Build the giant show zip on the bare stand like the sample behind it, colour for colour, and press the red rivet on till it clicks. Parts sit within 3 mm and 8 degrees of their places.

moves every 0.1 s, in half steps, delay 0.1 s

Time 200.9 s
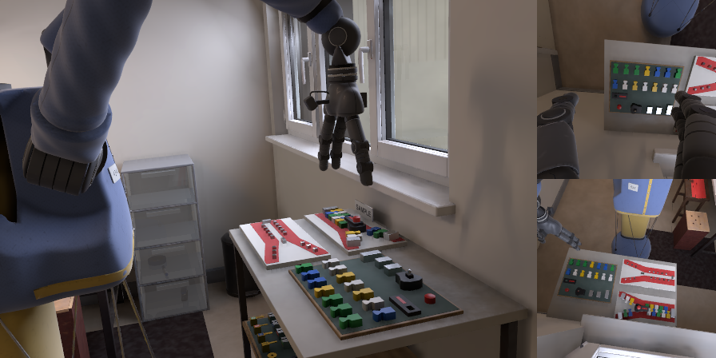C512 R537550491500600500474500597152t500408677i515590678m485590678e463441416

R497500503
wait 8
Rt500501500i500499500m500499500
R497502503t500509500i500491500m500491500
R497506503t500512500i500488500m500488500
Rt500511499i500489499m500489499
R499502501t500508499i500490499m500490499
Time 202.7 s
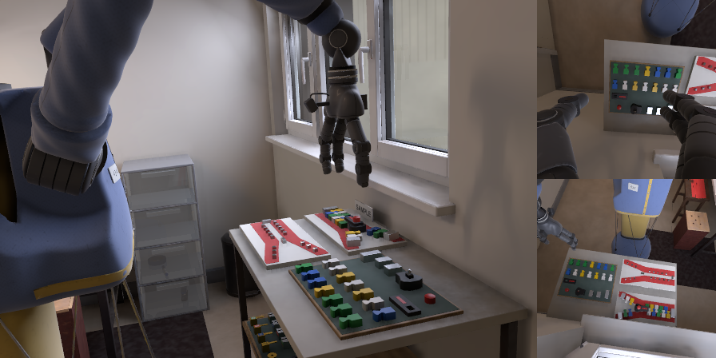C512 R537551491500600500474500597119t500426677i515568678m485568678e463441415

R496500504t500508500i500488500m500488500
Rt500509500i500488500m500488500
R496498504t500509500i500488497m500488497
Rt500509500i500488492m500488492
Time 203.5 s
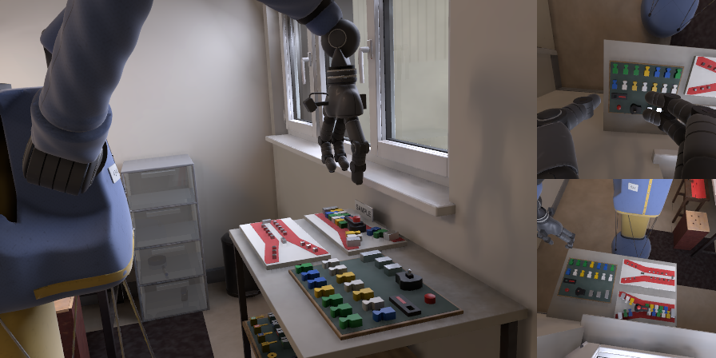C512 R537551491500600500474500597066t500447677i515536665m485536665e463441416

Rt500512486i500498499m500498499
Rt500513486i500499500m500499500
R497490503t500510495i500497499m500497499e496510475
R497478503t500495505i500499500m500499500e496498475
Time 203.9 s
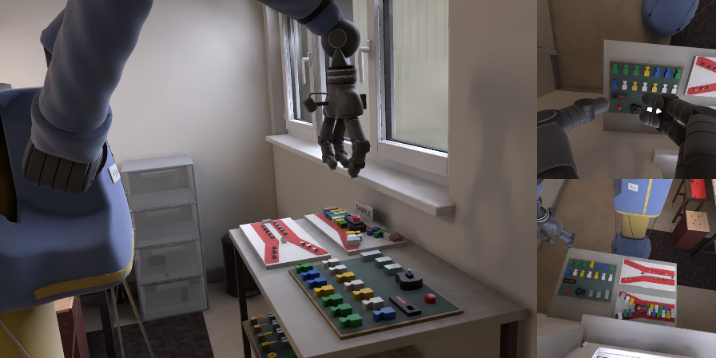C512 R537551491500600500474500597045t500463663i515531660m485531660e463441416

R497464503t500497501e496486475
R497454503t500501495e495478476
R499448501t500505494e493474475
R499454501t500504497e496476475
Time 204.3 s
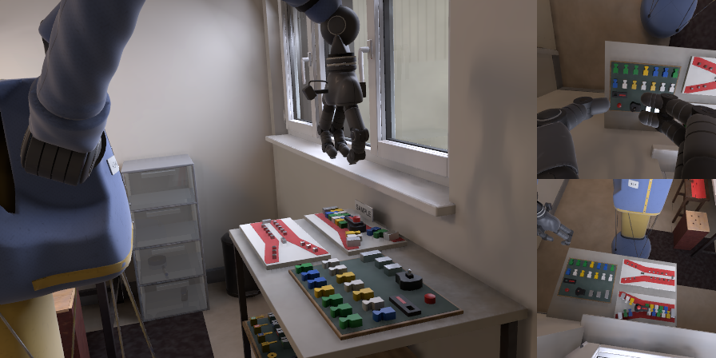C512 R537544491500600500474500597044t500464662i515530660m485530660e463434416

R497458503t500502499i500498500m500498500e496478475
R497462503i500500499m500500499e498480473
R497458503t500501500i500501500m500501500e496478475
R497458503i500501500m500501500e496478475
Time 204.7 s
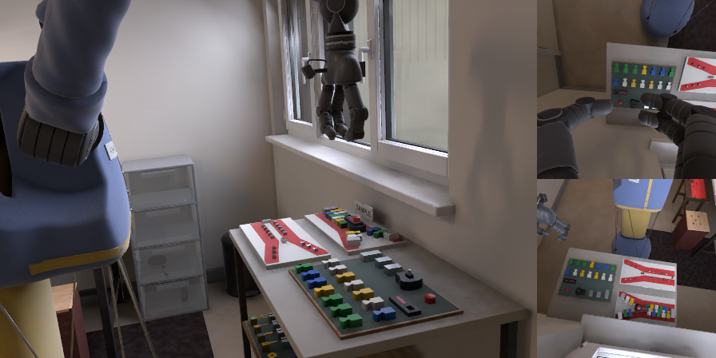C512 R537534491500600500474500597039t500468658i515529660m485529660e462425416

R497458503e496480475
R497460503e498482473
R497462503e498482473
R499462501e498480473
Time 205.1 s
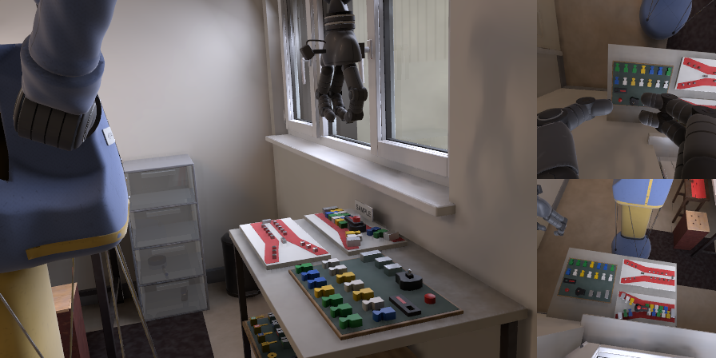C512 R537525491500600500474500597039t500468659i515530660m485530660e462416416

R499460501e498478473
R497458503e498478473
R496464504e499482472
R497474503e500490470
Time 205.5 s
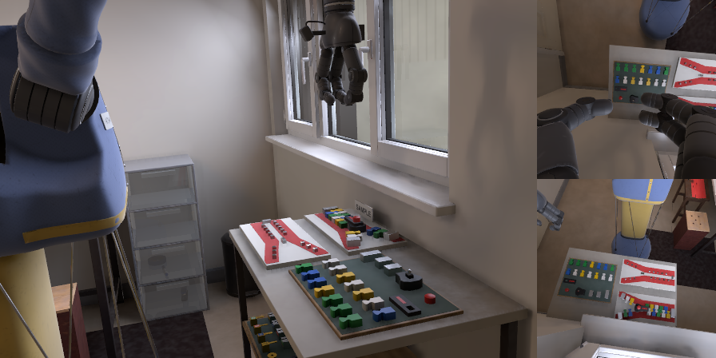C512 R537516491500600500474500597039t500468659i515530660m485530660e463406416

R497488503e499504472
hold
hold
hold
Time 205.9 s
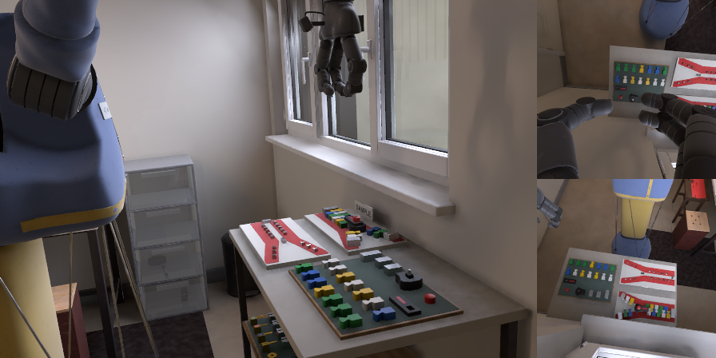C512 R537513491499600500474500597039t500468659i515530660m485530660e463402416

hold
R497498503
B500500507
B500500523
B500500538
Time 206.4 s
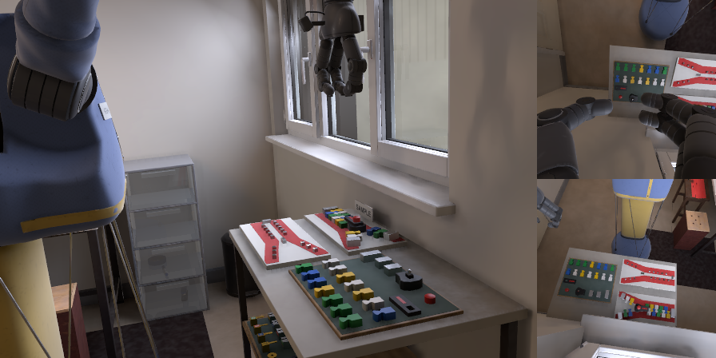C512 R537512492500600500473500596039t500468659i515530660m485530660e464402416

B500500543
B500500537
B500500522
hold
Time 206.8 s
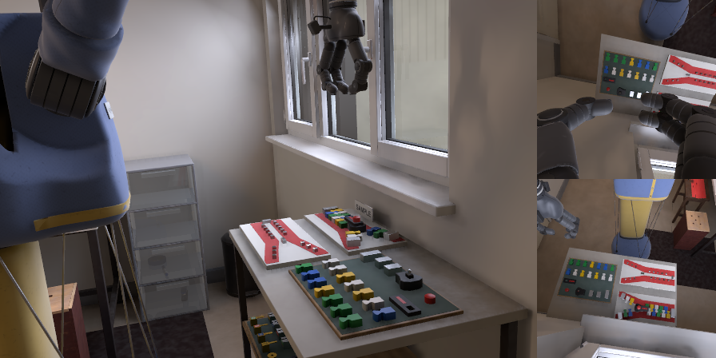C512 R543513514499600500462500593039t500468659i515530660m485530660e479402430

hold
hold
hold
hold
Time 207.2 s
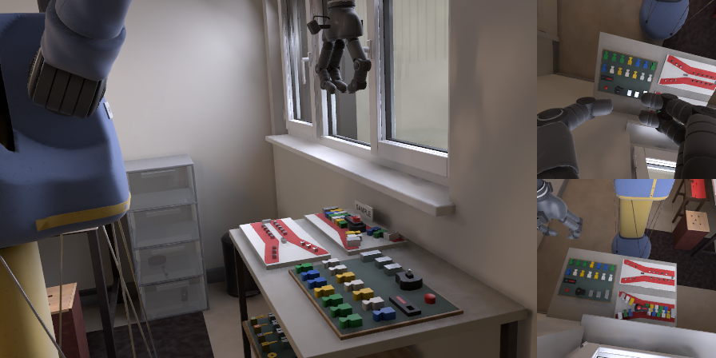C512 R542512515500600500461500592039t500468659i515530660m485530660e480402431

hold
hold
hold
hold
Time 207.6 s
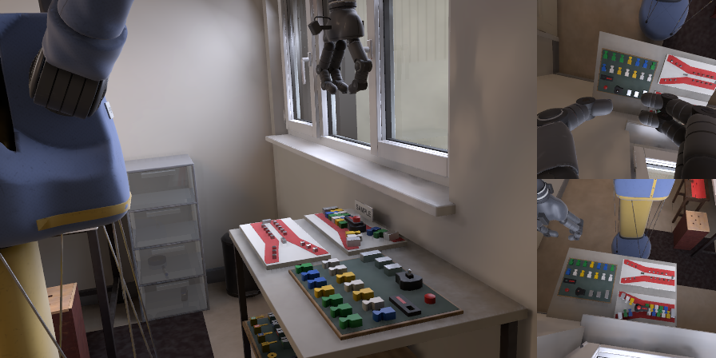C512 R543513516499600500461500592039t500468659i515530660m485530660e480402431

R496500502
hold
R497500500
R499500499500502500500
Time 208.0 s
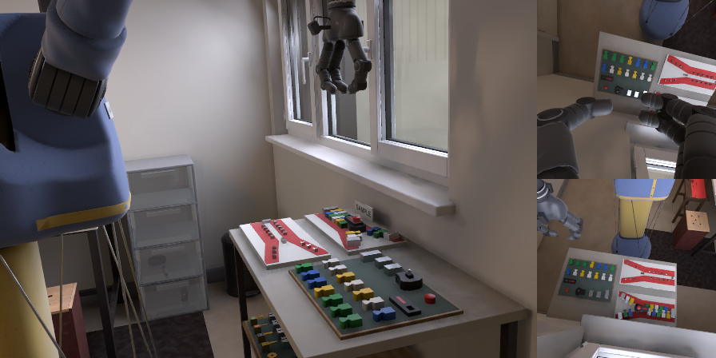C512 R542513516500600500461500592039t500468659i515530660m485530660e480402431

R498502496
R498502493501504499500
R498502490501506499500
R501502487501506499500e490524458
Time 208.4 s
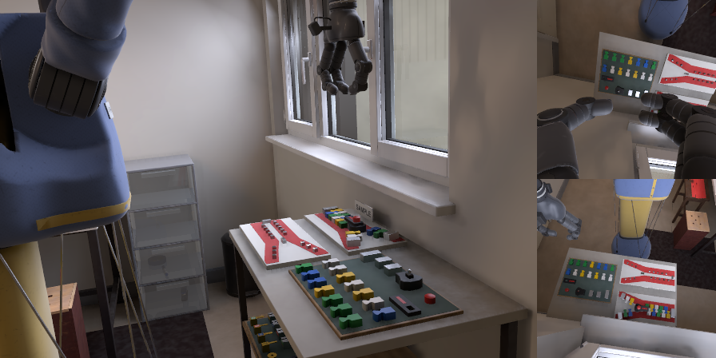C512 R543513514500600501463499593039t500468659i515530660m485530660e479403430

R501502484501506499500e487524455
R499502483503508500500e486526454
R501504482504508498500e485528451
R502506480504510498500e485532448
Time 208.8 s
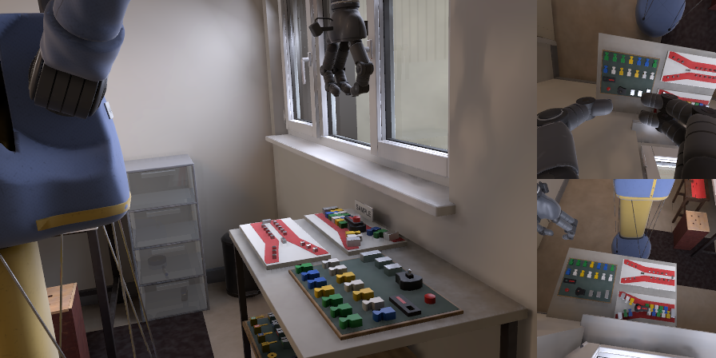C512 R544514510500600503469498595039t500468659i515530660m485530660e477404426

R501506476504510498500e484534447
R500508473504512498500e482536445
R502508472504512498500e484536444
R502510472504512498500e482540443
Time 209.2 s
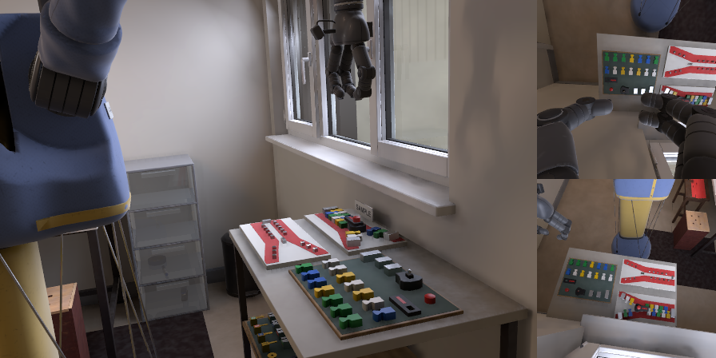C512 R544516504501600506477495597039t500468659i515530660m485530660e474407419

R500512470504514498500e479540443
R500516467504516498500e479544440
R500514467506516500500e478546439
R499516469506514500500e478550439
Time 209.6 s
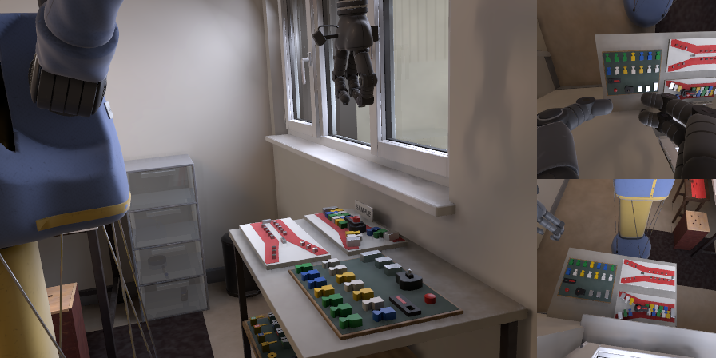C512 R545519497503600509487491599039t500468659i515530660m485530660e471411412

R500518467506516500500e475550439
R497520468506516500500e475552439
R497522468506516500500e475556439
R496524469507516501500e475558439
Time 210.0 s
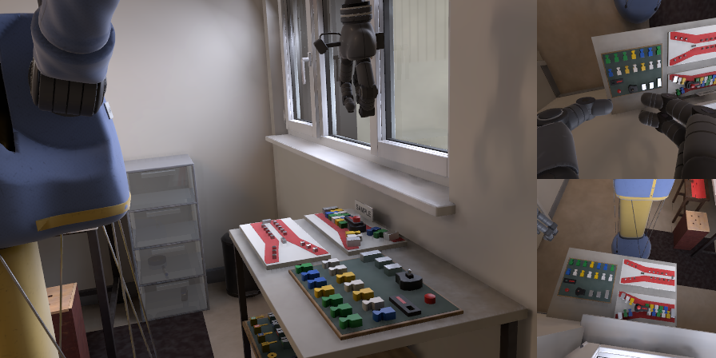C512 R546523489504599514499486599039t500468659i515530660m485530660e466417403

R496524469507514501500e474558440
R496526469507514501500e474560443
R496528472507514501500e475562444
R495528473507514501500e475564447
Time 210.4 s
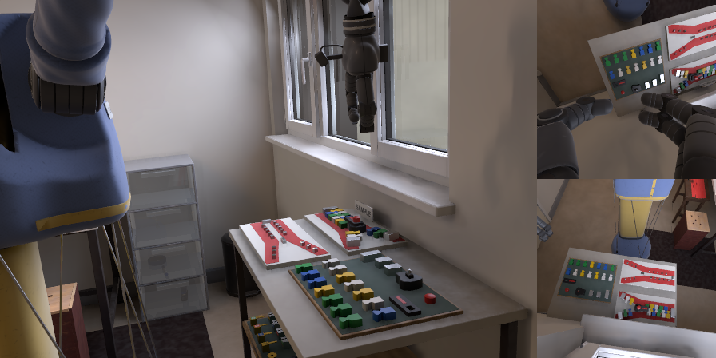C512 R545529482505598520510480597039t500468659i515530660m485530660e462425394

R493530475507514501500e477566449
R493532478507512501500e477568451
R494532480507512501500e477566454
R492536482507512501500e479572456
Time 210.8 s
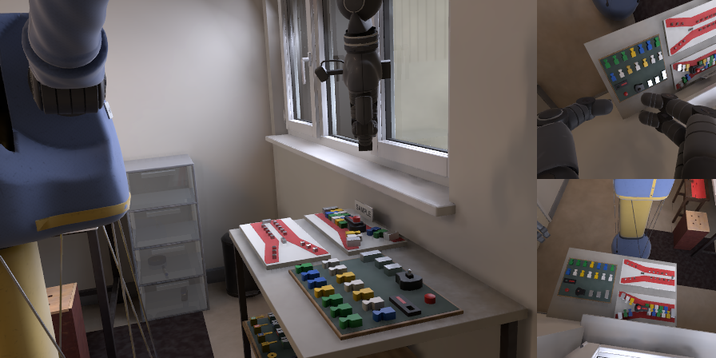C512 R544536476506597525520474594039t500468659i515530660m485530660e457434386

R492536485507512501500e481574458
R491540489507510504500e484574461
R493540493507510504500e486576462
R493542496507510504500e486576465
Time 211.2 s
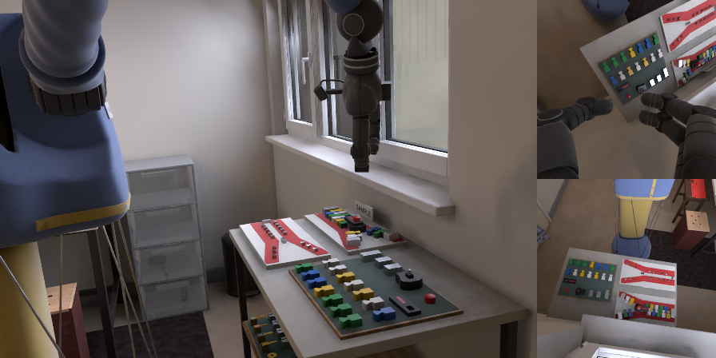C512 R543544472506595531529469591039t500468659i515530660m485530660e454445380

R490544502507510504500
R490546507507510504500
R492546512509508503500e489570476
R492546517510506504500e492572479
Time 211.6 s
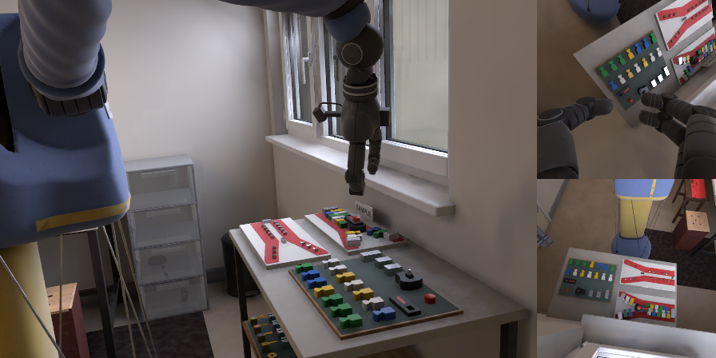C512 R541554472505593536537465586039t500468659i515530660m485530660e453458374

R492548523509506505500e498568485
R493550529507506507500e501554490
R490548534507506507500e501548493
R490546537509506505500e500542497
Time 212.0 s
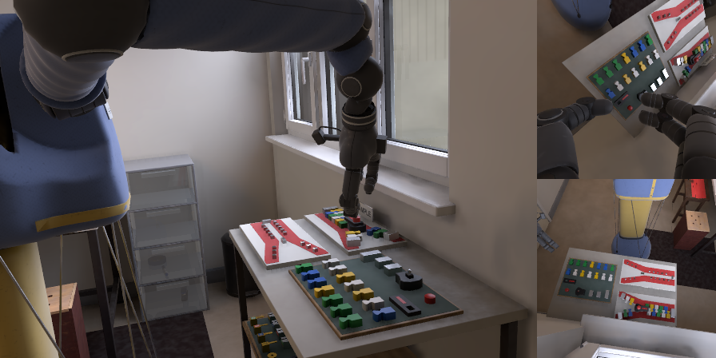C512 R540565477503591542542460582039t500468659i515530660m485530660e454475371

R490546543509504505500e501532496
R489546547509502505500e507534501
R488546551507502507500
R487544556507502507500
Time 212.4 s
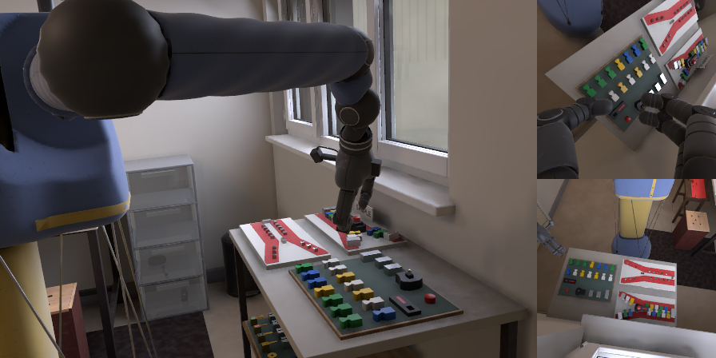C512 R538575486501588548546457578039t500468659i515530660m485530660e458490372

R487542559506502505500
R487540559506500505500e513528507
R485538560506498505500e516522509
R488534560506496503500e517520511
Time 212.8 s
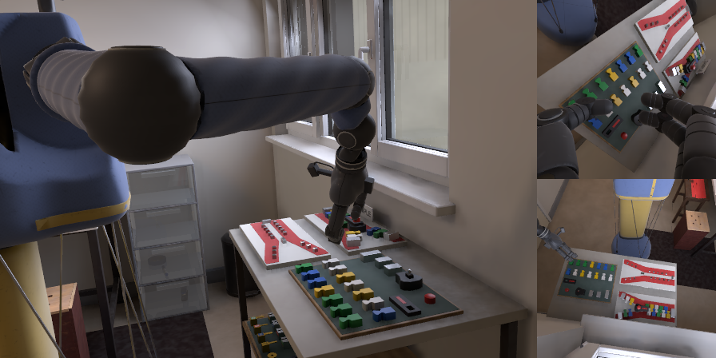C512 R535584498497585552548456575039t500468659i515530660m485530660e464501375

R487532559503496503500e520522513
R485528554503496503500e516520512
R486526553503494503500e516518512
R486526550501492501500e522508515
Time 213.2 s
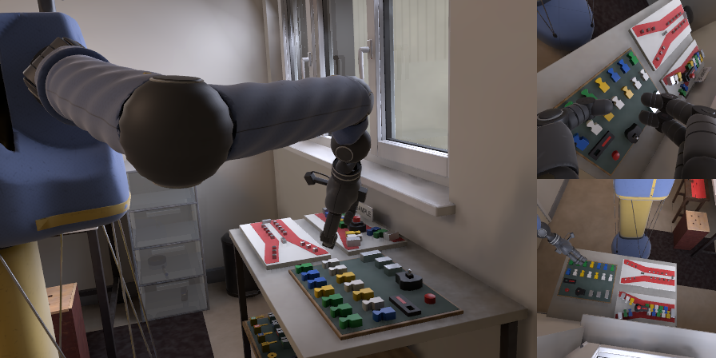C512 R532591510493584554547455576039t500468659i515530660m485530660e471509380

R488522549500490500500e522506515
R487520543499490499500e517506513
R487520540499490499500e519504515
R490518540499490499500e519502515
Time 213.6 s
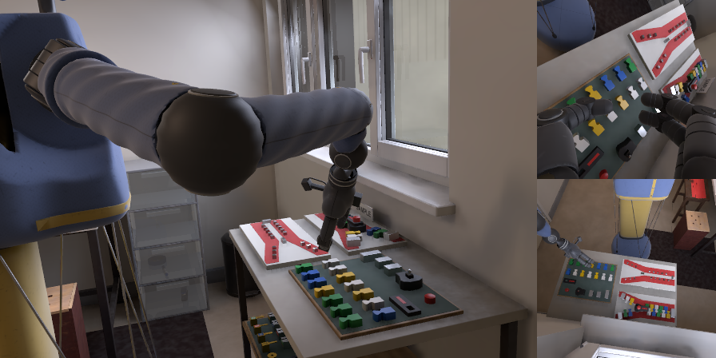C512 R530596520489584553541455579039t500468659i515530660m485530660e479514386

R490518540499488499500e519502515
R489516539497488497500e519498515
R489514536496490499500e519496515
R490514534496490499500e519494515
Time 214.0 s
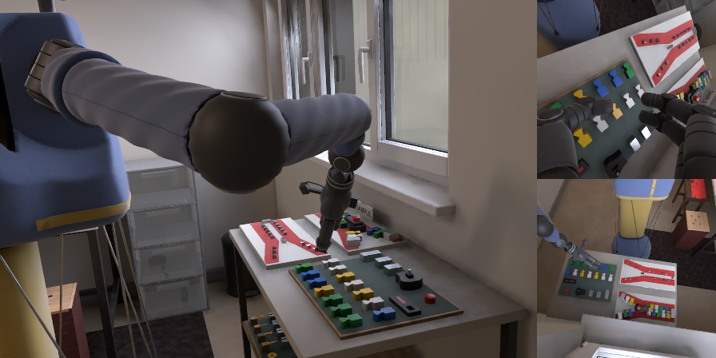C512 R528600528486585551533456583039t500468659i515530660m485530660e486515392

R491514533496488496500e519490515
R491512530496488496500e516488512
R493510529494488497500e516488512
R492510526493488496500e519490518
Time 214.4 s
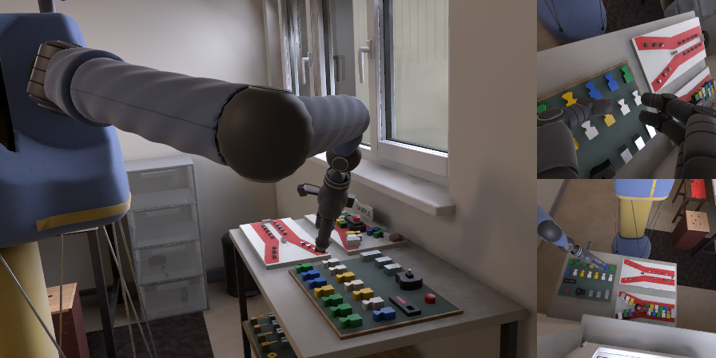C512 R527603534483587547525458587039t500468659i515530660m485530660e494514399

R494510524493488496500e518488516
R495510523494490495500e513480509
R497508521494490495500e512478508
R496506519493488496500e513482512
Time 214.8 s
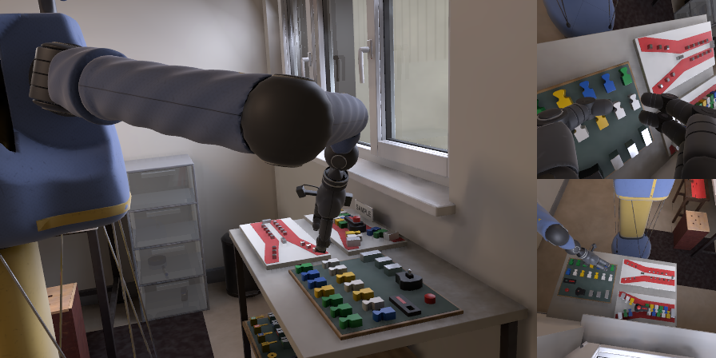C512 R526605539483589541516461591039t500468659i515530660m485530660e501511406

R496506516493488496500e513478512
R498506514491490495500e512480511
R499504513493490493500e509480508
R502504510493490493500e509476508
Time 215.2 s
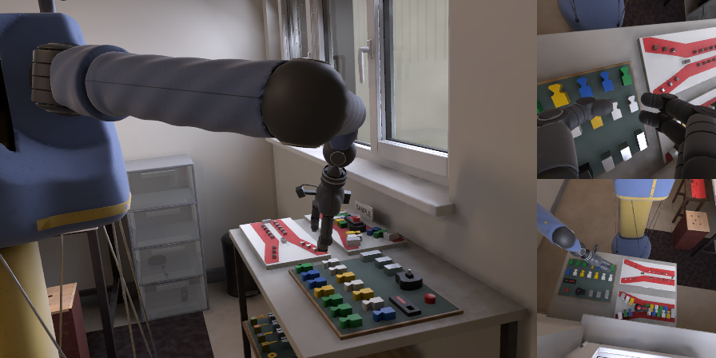C512 R526606542482592535507466594039t500468659i515530660m485530660e508507413

R502502507491490495500e507476507
R503502506491492495500e506476505
R504502504491492495500e504474504
R504502501491492495500e503476503
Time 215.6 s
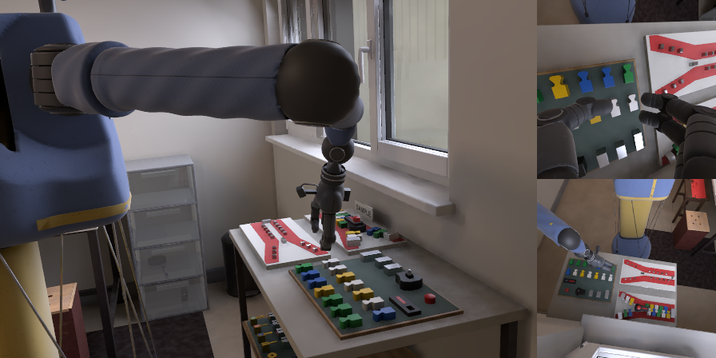C512 R527607543484595529499471596039t500468659i515530660m485530660e512501419

R506500500491492495500e501476501
R507500498491492495500
R508498497491492495500e500476500
R508498497493492493500
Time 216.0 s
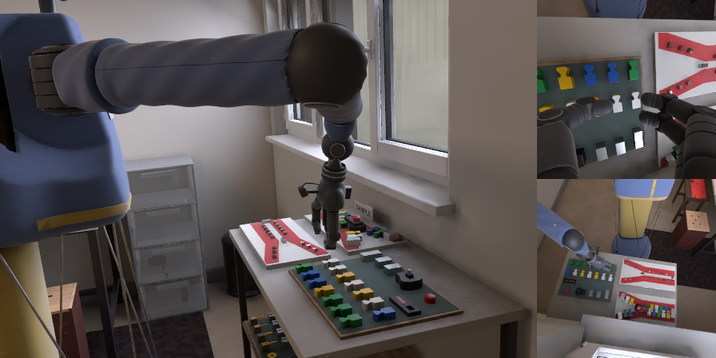C512 R529607542486597522492477597039t500468659i515530660m485530660e516495425

R508496497493492493500e497472497
R505498494491494495500e499470499
R508494494491496495500e497476497
R510496495491494495500e497478492
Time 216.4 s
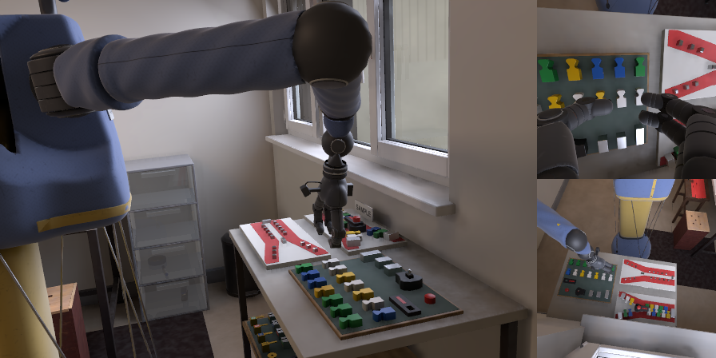C512 R532606540490598516486483597039t500468659i515530660m485530660e519488429

R510498493491494495500e495484493
R510494493494496495500e493482493
R510494493494496495500e493482490
R507496493493496496500e494486492
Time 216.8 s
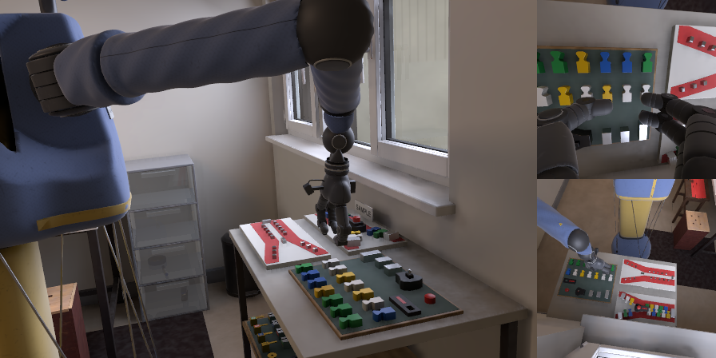C512 R535606538493599510481488598039t500468659i515530660m485530660e520482433

R507496493493496496500e492486485
R508496491494496495500e491488489
R508494491494496495500e489488482
R505494494494498497500e491492481
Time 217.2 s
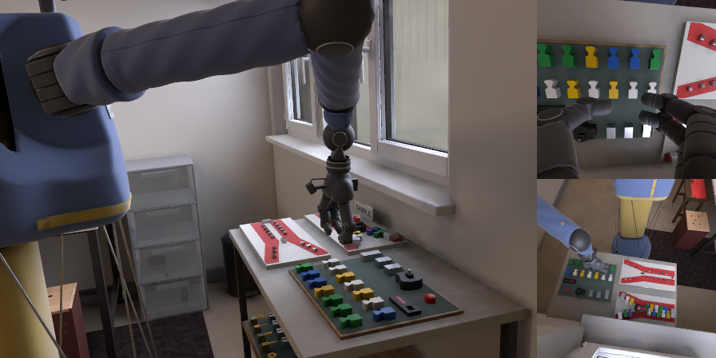C512 R537605536496600506478493597039t500468659i515530660m485530660e521477436

R507494495494498497500e492494485
R507496495e491494486
R505496494497498497500e488494478
R504496496497498497500
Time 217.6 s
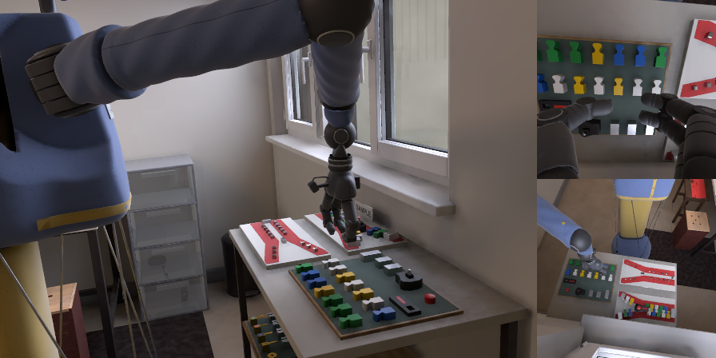C512 R539604534498600503477497597039t500468659i515530660m485530660e522473439

R503496497497498497500
R501498496
R501498499497500497500
R500498500e491500483
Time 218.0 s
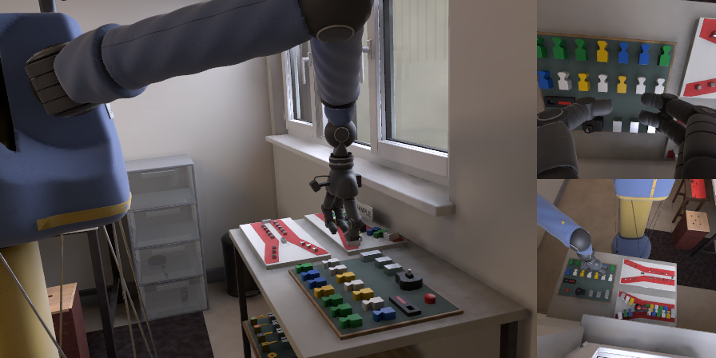C512 R541603533499600501475499597039t500468659i515530660m485530660e522471439

hold
hold
hold
R497518497
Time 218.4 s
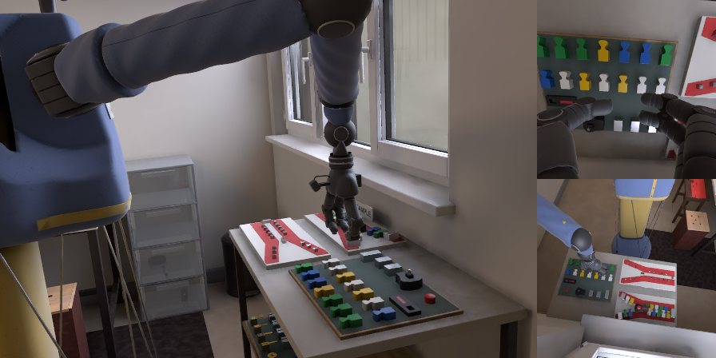C512 R541603533500600500475500597039t500468659i515530660m485530660e522470440

R496540496
R496560496
R496570496e496558475
R494568495500500500500e493570469
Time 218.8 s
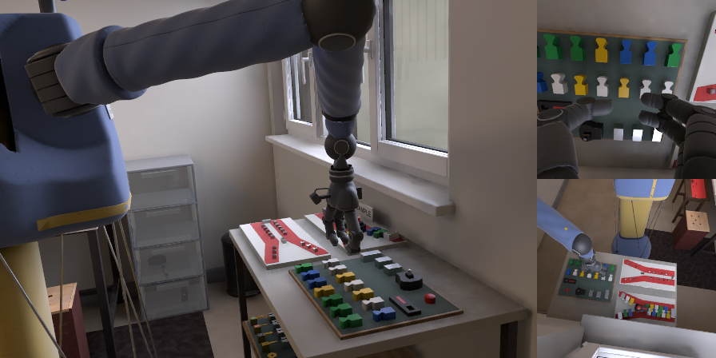C512 R540612532500600500475500597039t500468659i515530660m485530660e523475440

R494558495e490560466
R494542495
R496526499
hold
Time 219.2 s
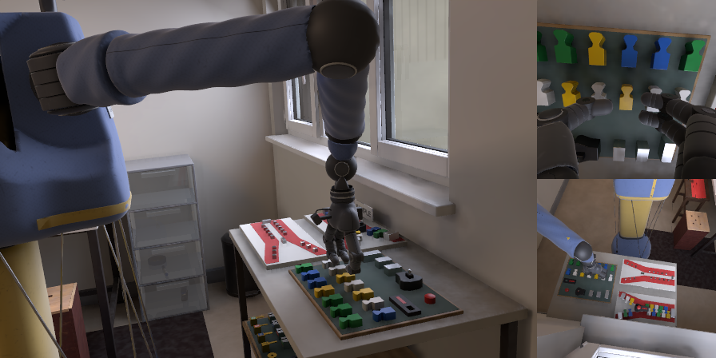C512 R540624530500600500475500597039t500468659i515530660m485530660e524485440

hold
R497500503
hold
R496502502t500505500i500496500m500496500
R496514502i500495500m500495500
R496526502t500505500
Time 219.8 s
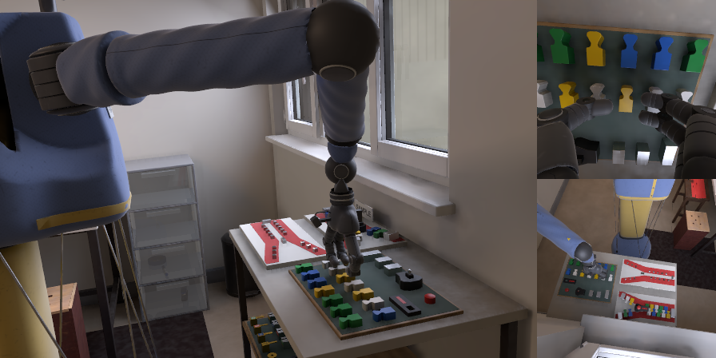C512 R540625530500600500475500597038t500469659i515529660m485529660e524486440

R497520503i500495500m500495500
R497508503500498500500t500502500i500495500m500495500
Rt500502500i500495500m500495500
Rt500503500i500495500m500495500
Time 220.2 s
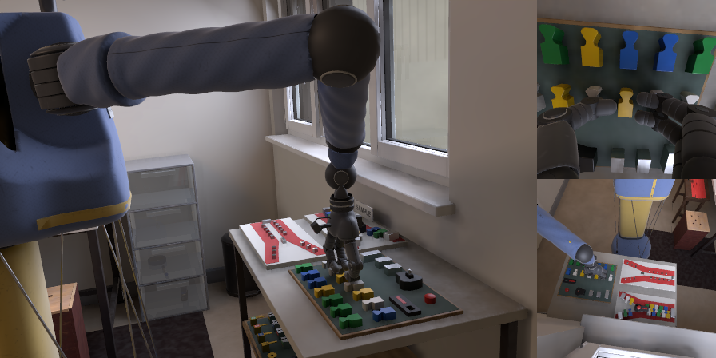C512 R539629530500600500475500597026t500474659i515523660m485523660e524488441

Rt500504500i500495500m500495500
Ri500495500m500495500
Rt500504499i500495500m500495500
Rt500499499i500495500m500501500
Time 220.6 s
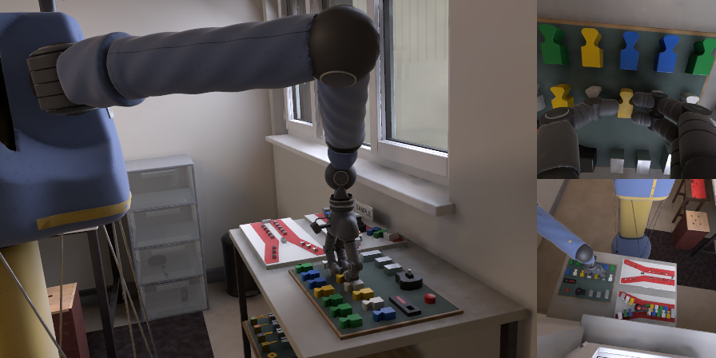C512 R539629530500600500474500597017t500478659i515517660m485517660e524488441

Rt500501498i500500499m500499499
Rt500503498i500499499m500498499
hold
Rt500505499i500498499m500496499
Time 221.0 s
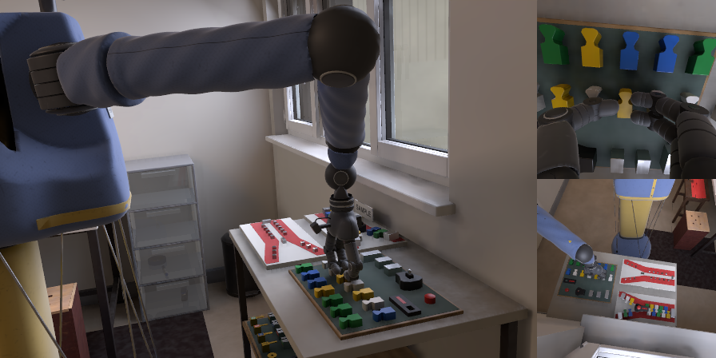C512 R539629530500600500474500597016t500478658i515516660m485517660e524488441

Ri500497499
Rt500506498m500495498
R497500503i500496498
R497490506
R493476513
R484466535
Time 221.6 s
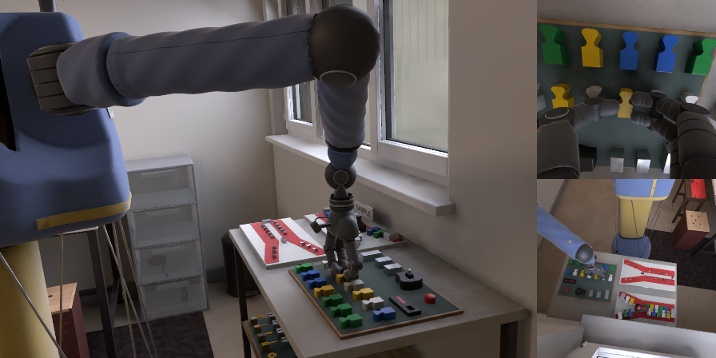C512 R539628531500600500475500597016t500478659i515516660m485517660e524488441

R475462559e508486521
R466470586e519490550
R459482606e525498570
R456490615e526506578
